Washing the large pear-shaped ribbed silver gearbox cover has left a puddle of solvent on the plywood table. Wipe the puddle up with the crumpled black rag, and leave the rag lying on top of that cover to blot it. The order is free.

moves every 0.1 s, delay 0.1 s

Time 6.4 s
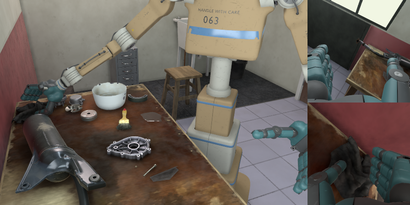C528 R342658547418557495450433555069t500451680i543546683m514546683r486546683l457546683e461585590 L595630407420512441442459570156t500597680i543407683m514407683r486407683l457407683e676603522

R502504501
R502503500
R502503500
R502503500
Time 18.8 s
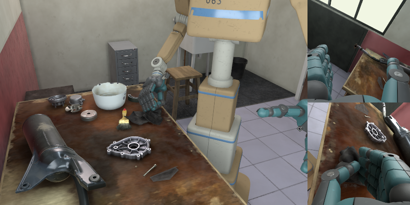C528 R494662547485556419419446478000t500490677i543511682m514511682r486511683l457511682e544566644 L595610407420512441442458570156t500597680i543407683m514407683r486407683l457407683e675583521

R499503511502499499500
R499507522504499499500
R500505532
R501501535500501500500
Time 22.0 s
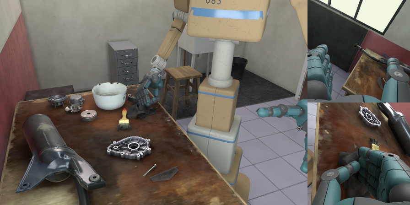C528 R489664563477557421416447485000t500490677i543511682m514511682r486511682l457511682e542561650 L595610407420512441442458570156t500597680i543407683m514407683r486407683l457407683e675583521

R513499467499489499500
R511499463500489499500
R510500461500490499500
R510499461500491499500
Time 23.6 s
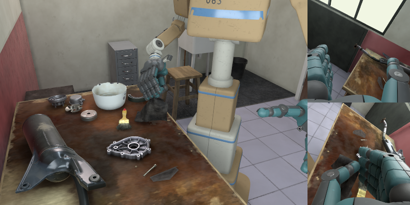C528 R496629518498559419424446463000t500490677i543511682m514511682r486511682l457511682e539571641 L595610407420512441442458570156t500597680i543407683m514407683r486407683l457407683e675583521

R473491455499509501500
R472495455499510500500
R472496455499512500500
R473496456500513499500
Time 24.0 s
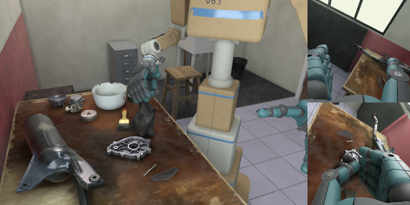C528 R483626498486558420420446475000t500490677i543511682m514511682r486511682l457511682e533583623 L595610406420513441442458570156t500597680i543407683m514407683r486407683l457407683e676583521

R475496458500512499500
R477497462499512499500
R481498469499510499500
R486498476500508499500
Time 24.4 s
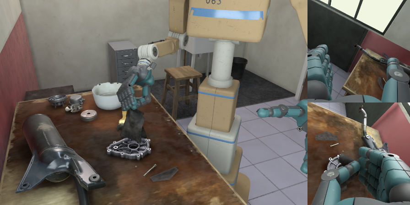C528 R473625481475558422416448488000t500490677i543511682m514511682r486511682l457511682e530590605 L595610406420513441442458570156t500597680i543407683m514407683r486407683l457407683e676583522

R492498487500505500500
hold
R500500502
hold
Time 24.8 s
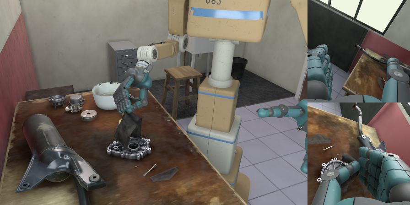C528 R471625477471558424415448492000t500490677i543511682m514511682r486511683l457511682e529591601 L595610407420512441442458570156t500597680i543407683m514407683r486407683l457407683e676583522

hold
hold
hold
hold
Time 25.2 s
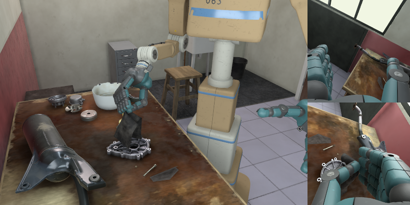C528 R471625477471558424415447492000t500490677i543511682m514511682r486511683l457511682e529591601 L595610406420512441442458570156t500597680i543407683m514407683r486407683l457407683e676583522

R500508502
R500519502
R499528502
R499533502
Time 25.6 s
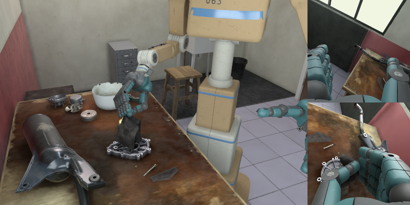C528 R471633477471558424415448492000t500490677i543511682m514511682r486511683l457511682e530591601 L595610407420512441442458570156t500597680i543407683m514407683r486407683l457407683e676583522

R499536503
R500535503499500500500
R500531502
R500526502
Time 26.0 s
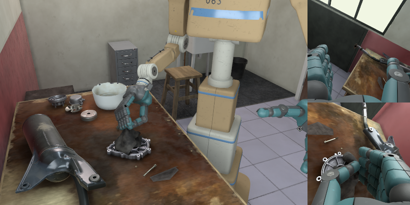C528 R471648478471557423415447493000t500490677i543511682m514511682r486511683l457511682e529591599 L595610407420512441442458570156t500597680i543407683m514407683r486407683l457407683e676583522

R500520502t500502498i500501499m500501499r500501499l500501499
R500515502t500485502i500515501m500515501r500515501l500515501
R500507502t500474504i500523501m500523501r500523501l500523501
R500502502500501500500t500471504r500522501
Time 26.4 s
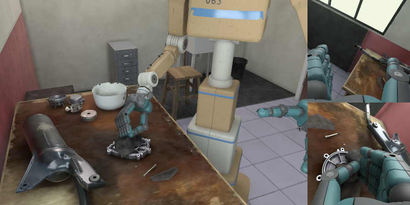C528 R471655478471557423415447493005t500486677i543517683m514517683r486517683l457517683e529591598 L595610407420512441442458570156t500597680i543407683m514407683r486407683l457407683e676583522

Ri500515500m500515500r500515500l500515500
Ri500507500m500507500l500507500
Rt500493500
R499498501
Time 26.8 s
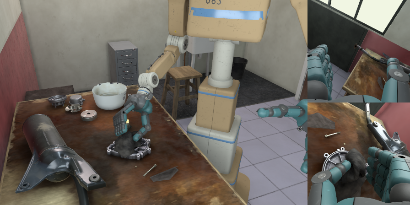C528 R471655478470557423415447493048t500462680i543536683m514536683r486536683l457536683e529591598 L595610407420512441442458570156t500597680i543407683m514407683r486407683l457407683e676583522

hold
R500497502t500496500i500504500m500504500r500504500l500504500
R501492504t500491500i500509500m500509500r500509500l500509500
R502487507t500486500i500514500m500514500r500514500l500514500
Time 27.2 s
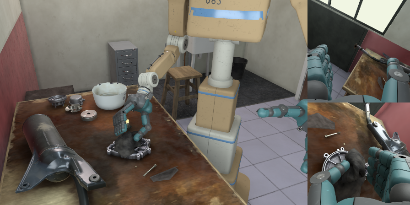C528 R471654478471557423415447493054t500459680i543539683m514539683r486539683l457539683e530591598 L595610406420512441442458570156t500597680i543407683m514407683r486407683l457407683e676583522

R502484509t500487500i500513500m500513500r500513500l500513500
R502484509t500490500
R502483508i500504500m500504500r500504500l500504500
R502483508500499499500
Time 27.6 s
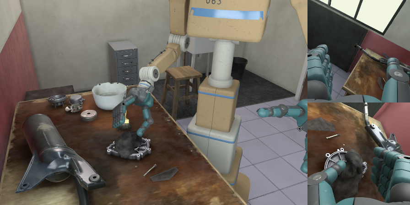C528 R472648481470557423415447493077t500448680i543551683m514551683r486551683l457551683e531591602 L595610407420512441442458570156t500597680i543407683m514407683r486407683l457407683e676583522

R502483508
R502483508
R502483508
R502482507
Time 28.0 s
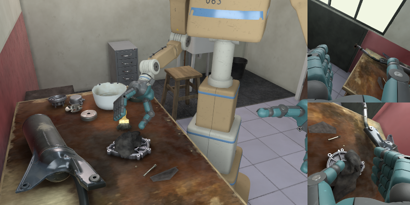C528 R473640485472558423415448492079t500446680i543551683m514551683r486551683l457551683e534589606 L595610407420512441442458570156t500597680i543407683m514407683r486407683l457407683e676583522

R502483507
R501483507
R501483507
R502483508
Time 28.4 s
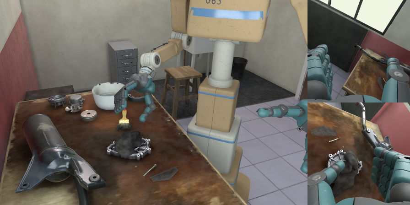C528 R474633487472558423415448492079t500446680i543551683m514551683r486551683l457551683e535588610 L595610407420512441442458570156t500597680i543407683m514407683r486407683l457407683e676583522

R502482507
R502481507
R502479509
R502479508
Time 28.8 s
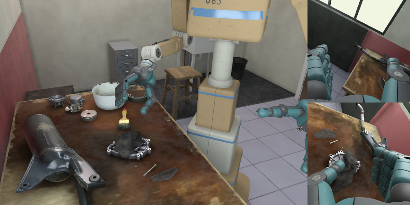C528 R476625491472558423415448492079t500446680i543551683m514551683r486551683l457551683e537587613 L595610407420512441442458570156t500597680i543407683m514407683r486407683l457407683e676583522

R501487505500500500500
hold
hold
hold
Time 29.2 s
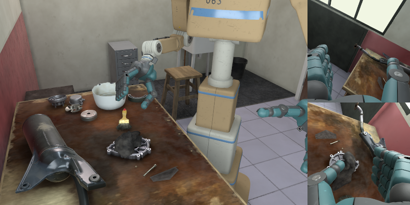C528 R476622491471558424415448492079t500446680i543551683m514551683r486551683l457551683e537586614 L595610407420512441442458570156t500597680i543407683m514407683r486407683l457407683e676583522

hold
R499499502
R498500502
R498500502
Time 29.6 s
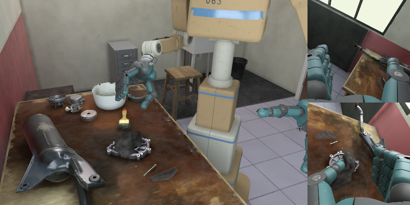C528 R476622492471558424415448492079t500446680i543551683m514551683r486551683l457551683e537586614 L595610407420512441442458570156t500597680i543407683m514407683r486407683l457407683e676583522

hold
hold
hold
hold
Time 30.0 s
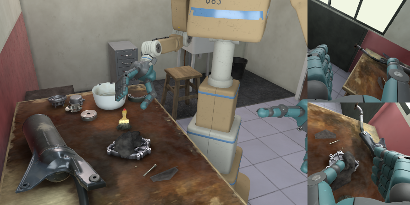C528 R476622492472558423415448492079t500446680i543551683m514551683r486551683l457551683e536586614 L595610407420512441442458570156t500597680i543407683m514407683r486407683l457407683e676583522

hold
hold
hold
hold
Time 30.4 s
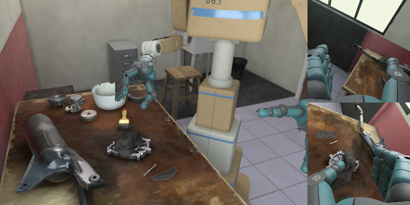C528 R476622492471558423415448492079t500446680i543551683m514551683r486551683l457551683e536586614 L595610407420512441442458570156t500597680i543407683m514407683r486407683l457407683e676583522

hold
hold
hold
hold
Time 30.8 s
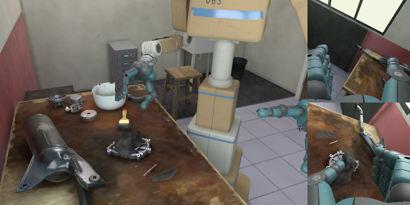C528 R476622492471558423415448492079t500446680i543551683m514551683r486551683l457551683e536586614 L595610407420512441442458570156t500597680i543407683m514407683r486407683l457407683e676583522

hold
hold
hold
hold
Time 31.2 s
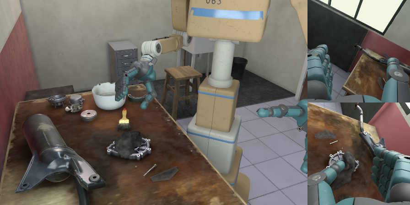C528 R476622492471558423415448492079t500446680i543551683m514551683r486551683l457551683e536586614 L595610407420512441442458570156t500597680i543407683m514407683r486407683l457407683e676583522

done
